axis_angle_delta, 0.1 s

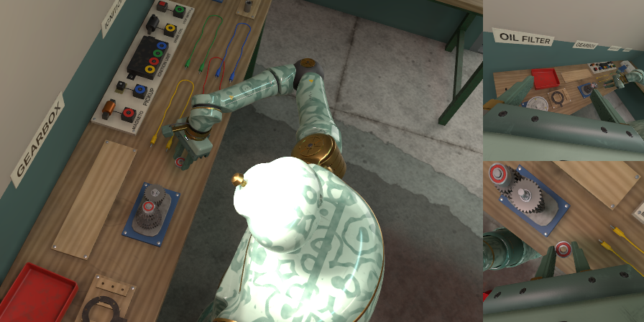R 393 -251 95, 16 25 -95, 86 -52 1, 31. L 295 353 372, 73 -49 -47, -44 -87 23, 110. Base. Camera 94 458 1378, 10 -52 -85, -91 -40 14

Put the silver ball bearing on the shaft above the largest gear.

right position: 0.3 1.9 2.3; rotation: 0.00 0.00 1.00 12.5; gripper: 2.1
left position: 0.0 0.0 0.0
base: 0.0 0.0 0.0
